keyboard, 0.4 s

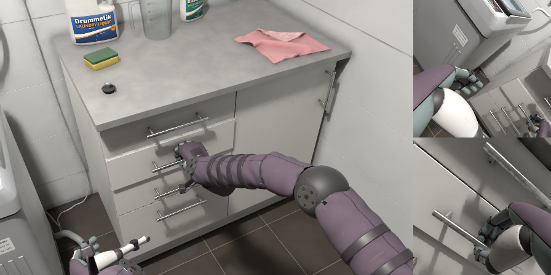R -72 863 887, -26 82 51, -40 -57 72, 0, tips 15 43 137, 20 54 139, 4 54 139, -12 59 135, -28 57 121. L -176 674 462, 36 36 86, 89 -41 -21, 114, tips 15 24 137, 21 -109 141, 4 -109 141, -13 -110 136, -28 -111 118. Camera 886, 1 65 76, 100 -1 0

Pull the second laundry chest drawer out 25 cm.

R> d29 s55 k1 thumb 0 1 0 little 0 1 1
